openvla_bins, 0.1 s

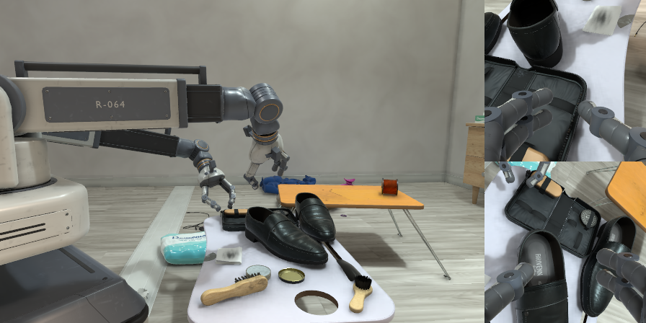R 65 41 841, 8 67 74, 78 -50 37, 61, tips 0 -40 145, 12 39 147, -12 39 147. L -60 139 1013, 41 73 -54, -90 25 -35, 24, tips 0 21 146, 12 -20 146, -12 -20 146. Camera 608, 0 -99 -14

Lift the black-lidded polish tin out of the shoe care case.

130 131 138 132 140 135 124 128 128 128 128 128 128 128 128 128 128 128 128 128 128 128 50 128 128 128 128 128 128 128 128 128
